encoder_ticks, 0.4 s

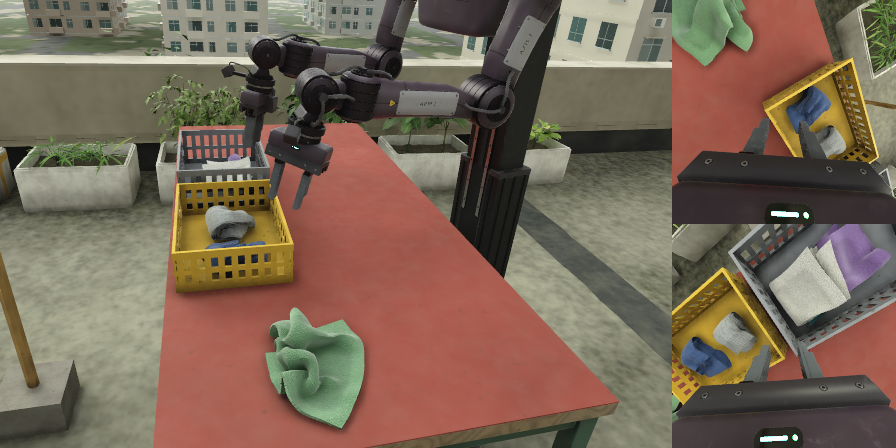R joints 9 2 -12 92 18 -92 34, 524 -186 987, 15 -3 -99, -64 -76 -8, 38. L joints 13 -3 -3 85 -6 -84 54, 572 163 986, 24 -7 -97, 68 -70 22, 42. Torso joints 940. Base. Camera 887 976 1391, -41 -78 -47, -90 44 5
2155,2074,1906,3092,2258,998,2439,38,2201,2009,2016,3017,1980,1091,2663,42,940,0,0,2048

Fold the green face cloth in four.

2150,2070,1878,3097,2304,996,2504,38,2201,2009,2016,3018,1980,1090,2663,42,941,0,0,2048
